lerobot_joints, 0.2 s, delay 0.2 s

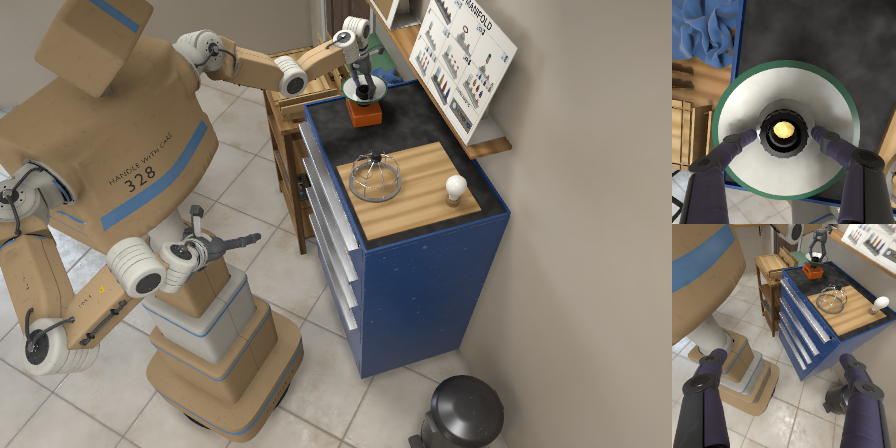R joints 74 35 -48 109 -82 27 148, 316 -72 341, -24 73 -64, 94 34 4, 126, tips 0 -74 146, 0 74 147. L joints 25 41 50 58 30 -98 59, 239 758 112, 7 12 -99, 86 -51 0, 62, tips 0 40 146, 0 -39 146. Torso joints 729. Base. Camera 862 -518 1227, -31 52 -79, 88 48 -3
{"right_j1.pos": 73.8, "right_j2.pos": 35.4, "right_j3.pos": -47.6, "right_j4.pos": 109.0, "right_j5.pos": -82.5, "right_j6.pos": 27.0, "right_j7.pos": 148.2, "right_grip.pos": 100, "right_thumb_x.pos": 0.0, "right_thumb_y.pos": -74.4, "right_thumb_z.pos": 146.1, "right_index_x.pos": 0.0, "right_index_y.pos": 73.6, "right_index_z.pos": 146.7, "left_j1.pos": 24.7, "left_j2.pos": 41.3, "left_j3.pos": 49.7, "left_j4.pos": 58.4, "left_j5.pos": 30.3, "left_j6.pos": -98.4, "left_j7.pos": 59.0, "left_grip.pos": 49, "left_thumb_x.pos": 0.0, "left_thumb_y.pos": 39.6, "left_thumb_z.pos": 146.1, "left_index_x.pos": 0.0, "left_index_y.pos": -39.4, "left_index_z.pos": 146.3, "t1.pos": 729.1, "forward.pos": 0.0, "left.pos": 0.0, "turn_left.pos": 0.0}

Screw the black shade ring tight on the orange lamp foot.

{"right_j1.pos": 73.8, "right_j2.pos": 35.5, "right_j3.pos": -47.6, "right_j4.pos": 109.1, "right_j5.pos": -82.5, "right_j6.pos": 27.0, "right_j7.pos": 148.2, "right_grip.pos": 100, "right_thumb_x.pos": 0.0, "right_thumb_y.pos": -74.4, "right_thumb_z.pos": 146.1, "right_index_x.pos": 0.0, "right_index_y.pos": 73.6, "right_index_z.pos": 146.8, "left_j1.pos": 36.4, "left_j2.pos": 48.6, "left_j3.pos": 40.8, "left_j4.pos": 38.0, "left_j5.pos": 38.5, "left_j6.pos": -96.1, "left_j7.pos": 82.4, "left_grip.pos": 51, "left_thumb_x.pos": 0.0, "left_thumb_y.pos": 40.0, "left_thumb_z.pos": 146.1, "left_index_x.pos": 0.0, "left_index_y.pos": -40.3, "left_index_z.pos": 146.3, "t1.pos": 729.1, "forward.pos": -0.2, "left.pos": 0.2, "turn_left.pos": 0.0}
